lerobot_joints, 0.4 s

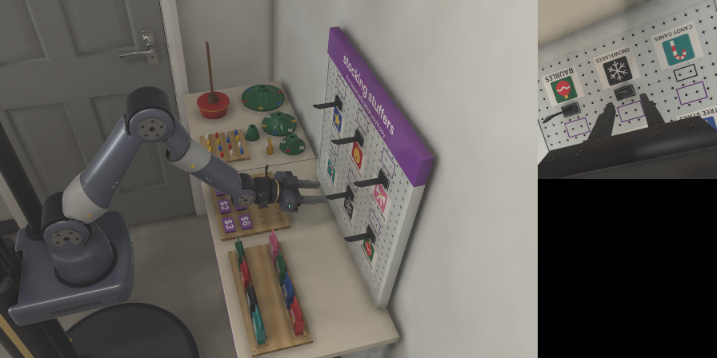R joints 1 47 94 -1 -34 3, 707 -5 193, 95 0 -30, 2 100 4, 44. Torso joints 527. Base. Camera 336 -869 1177, 18 68 -71, 97 -26 0
{"j1.pos": 0.6, "j2.pos": 46.9, "j3.pos": 94.1, "j4.pos": -0.6, "j5.pos": -33.5, "j6.pos": 2.6, "grip.pos": 40, "t1.pos": 527.1, "forward.pos": 0.0, "left.pos": 0.0, "turn_left.pos": 0.0}

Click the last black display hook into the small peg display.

{"j1.pos": -3.8, "j2.pos": 40.7, "j3.pos": 93.7, "j4.pos": -0.9, "j5.pos": -10.6, "j6.pos": 7.8, "grip.pos": 40, "t1.pos": 527.0, "forward.pos": 0.0, "left.pos": 0.0, "turn_left.pos": 0.0}
